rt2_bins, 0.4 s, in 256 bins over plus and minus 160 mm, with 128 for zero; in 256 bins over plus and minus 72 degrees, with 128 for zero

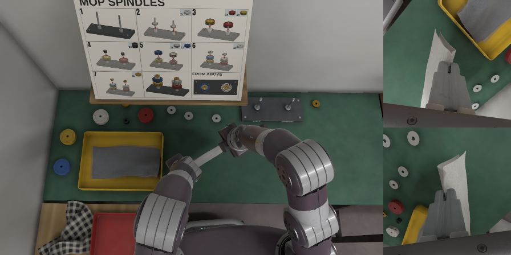R 423 -29 186, 24 18 -95, -83 -47 -30, 2. L 338 133 185, 22 13 -97, 84 48 25, 2. Base. Camera 105 100 1287, 32 -2 -95, -8 -100 -1

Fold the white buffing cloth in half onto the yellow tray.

0 135 166 122 133 130 113 242 153 169 128 128 126 112 244 128 128 128
